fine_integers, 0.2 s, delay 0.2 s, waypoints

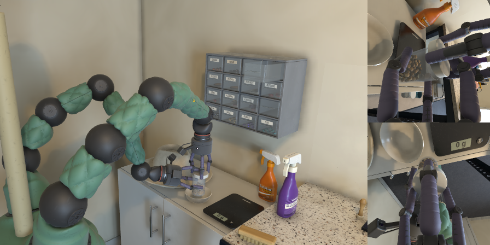R 604 -122 176, 0 0 -100, 34 -94 0, 61. L 599 -121 147, 85 -46 -25, 22 -12 97, 65. Camera -207 -887 722, 65 70 -29, 74 -68 2
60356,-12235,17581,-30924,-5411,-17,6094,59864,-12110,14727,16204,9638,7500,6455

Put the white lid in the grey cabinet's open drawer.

63515,-14006,17534,-31239,-3391,-57,5053,58283,-11317,14702,16198,9637,7504,5100
